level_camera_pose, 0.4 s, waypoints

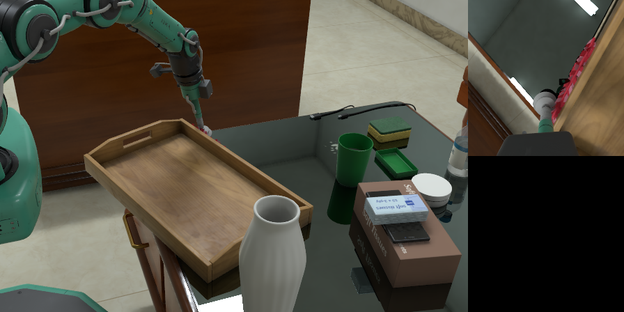R -55 764 1247, 18 97 15, -31 20 -93, 40. Camera 775, 2 55 83, 100 -3 0
R486691562518597515469520407040

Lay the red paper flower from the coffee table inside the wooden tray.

R485685561518597515469520407040
